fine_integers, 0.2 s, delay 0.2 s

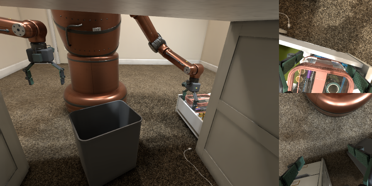R 400 -200 365, -1 0 -100, 0 100 0, 138. L 343 669 161, 6 -7 -100, -100 -2 -5, 138. Camera 1183 144 660, -89 17 -41, 17 98 5
39954,-19977,36492,3,-31361,17,13800,34334,66934,16087,22311,-21954,1346,13800

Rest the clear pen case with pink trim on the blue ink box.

39958,-19984,36488,5,-31360,22,13800,34376,66775,16807,22312,-21955,1327,13800
